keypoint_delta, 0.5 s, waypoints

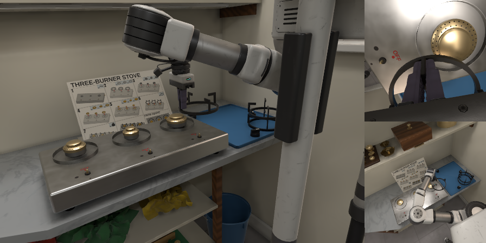R -13 272 905, 0 100 0, -47 0 89, 5. Base. Camera 1269, -2 35 94, 100 6 0

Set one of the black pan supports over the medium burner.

R330493391504499510496499492 B500500500
